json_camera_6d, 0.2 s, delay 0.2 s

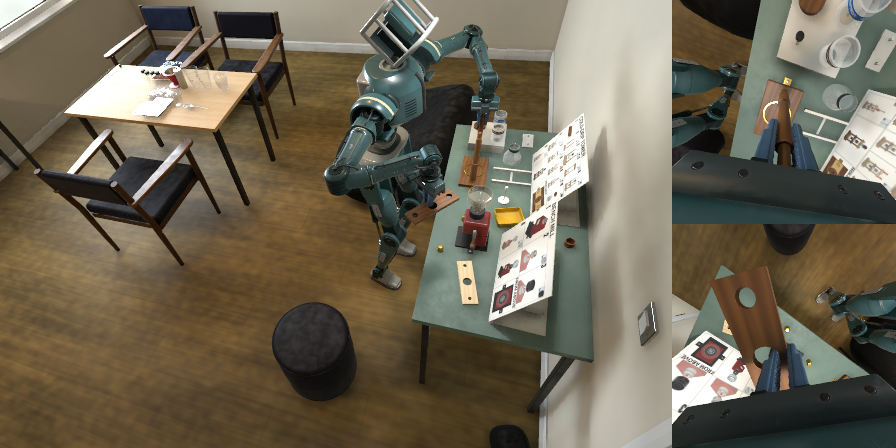R 327 -80 1501, 13 64 76, -51 -61 61, 11. L 654 -457 1894, 13 64 76, 97 9 -24, 19. Base. Camera 2224, -13 -64 -76
{"right": {"position": [0.327, -0.080, 1.501], "rotation": [-0.849, 0.468, -0.247, -0.512, -0.608, 0.607], "gripper": 0.011}, "left": {"position": [0.654, -0.457, 1.894], "rotation": [0.220, -0.765, 0.605, 0.967, 0.088, -0.240], "gripper": 0.019}, "base": [0.000, 0.000, 0.000]}

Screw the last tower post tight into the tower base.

{"right": {"position": [0.327, -0.081, 1.500], "rotation": [-0.849, 0.467, -0.247, -0.512, -0.607, 0.608], "gripper": 0.000}, "left": {"position": [0.654, -0.458, 1.895], "rotation": [0.874, -0.434, 0.216, 0.468, 0.637, -0.613], "gripper": 0.000}, "base": [0.000, 0.000, 0.000]}
